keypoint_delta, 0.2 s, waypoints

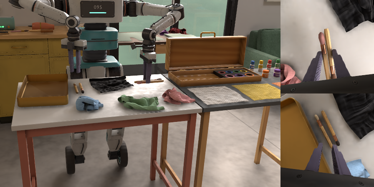R -336 497 1679, 0 100 0, 95 0 -32, 27. L 54 561 1738, -1 100 0, -35 0 94, 30. Base. Camera 618, 1 35 94, 100 -3 0

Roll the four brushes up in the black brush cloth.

R500500500 L521511499507500497499500504 B500500500
